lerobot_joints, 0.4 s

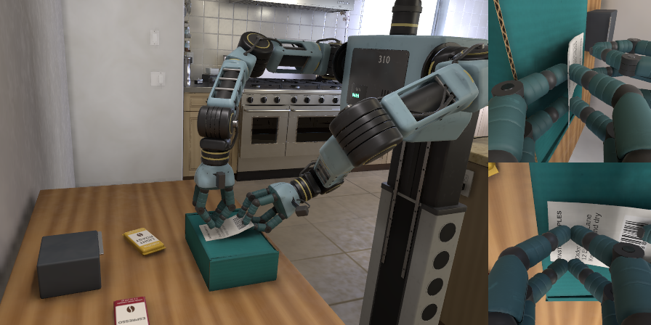R joints 95 0 -124 66 -69 62 59, 511 5 107, -1 -1 -100, -100 1 1, 0, tips 19 -6 131, 19 8 132, -19 5 131, -19 -9 132. L joints 73 8 -130 110 0 -97 -52, 432 6 96, 91 -5 -42, 42 -2 91, 0, tips 19 5 130, 19 -7 130, -19 -6 130, -19 6 130. Torso joints 764. Base. Camera 756 766 484, -36 -89 -29, -93 36 5
{"right_j1.pos": 95.4, "right_j2.pos": 0.3, "right_j3.pos": -124.0, "right_j4.pos": 65.8, "right_j5.pos": -69.2, "right_j6.pos": 62.3, "right_j7.pos": 59.1, "right_grip.pos": 0, "right_thumb_x.pos": 18.9, "right_thumb_y.pos": -5.7, "right_thumb_z.pos": 131.5, "right_index_x.pos": 18.6, "right_index_y.pos": 7.6, "right_index_z.pos": 132.1, "right_middle_x.pos": -18.6, "right_middle_y.pos": 5.0, "right_middle_z.pos": 131.4, "right_ring_x.pos": -18.6, "right_ring_y.pos": -8.8, "right_ring_z.pos": 131.7, "left_j1.pos": 73.3, "left_j2.pos": 7.9, "left_j3.pos": -129.5, "left_j4.pos": 110.1, "left_j5.pos": -0.4, "left_j6.pos": -96.9, "left_j7.pos": -51.9, "left_grip.pos": 0, "left_thumb_x.pos": 18.7, "left_thumb_y.pos": 5.0, "left_thumb_z.pos": 129.9, "left_index_x.pos": 18.6, "left_index_y.pos": -6.8, "left_index_z.pos": 130.0, "left_middle_x.pos": -18.6, "left_middle_y.pos": -6.2, "left_middle_z.pos": 130.0, "left_ring_x.pos": -18.6, "left_ring_y.pos": 5.8, "left_ring_z.pos": 130.0, "t1.pos": 764.3, "forward.pos": 0.0, "left.pos": 0.0, "turn_left.pos": 0.0}

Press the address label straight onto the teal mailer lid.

{"right_j1.pos": 91.0, "right_j2.pos": -1.6, "right_j3.pos": -125.3, "right_j4.pos": 61.7, "right_j5.pos": -70.6, "right_j6.pos": 60.0, "right_j7.pos": 58.3, "right_grip.pos": 0, "right_thumb_x.pos": 18.9, "right_thumb_y.pos": -0.7, "right_thumb_z.pos": 129.5, "right_index_x.pos": 18.6, "right_index_y.pos": -0.5, "right_index_z.pos": 129.0, "right_middle_x.pos": -18.6, "right_middle_y.pos": -1.0, "right_middle_z.pos": 128.4, "right_ring_x.pos": -18.6, "right_ring_y.pos": -3.8, "right_ring_z.pos": 128.7, "left_j1.pos": 73.3, "left_j2.pos": 8.0, "left_j3.pos": -129.5, "left_j4.pos": 110.1, "left_j5.pos": -0.4, "left_j6.pos": -96.6, "left_j7.pos": -52.0, "left_grip.pos": 0, "left_thumb_x.pos": 18.7, "left_thumb_y.pos": -3.1, "left_thumb_z.pos": 125.6, "left_index_x.pos": 18.6, "left_index_y.pos": 2.0, "left_index_z.pos": 126.1, "left_middle_x.pos": -18.6, "left_middle_y.pos": 2.2, "left_middle_z.pos": 126.0, "left_ring_x.pos": -18.6, "left_ring_y.pos": -4.4, "left_ring_z.pos": 125.0, "t1.pos": 764.3, "forward.pos": 0.0, "left.pos": 0.0, "turn_left.pos": 0.0}
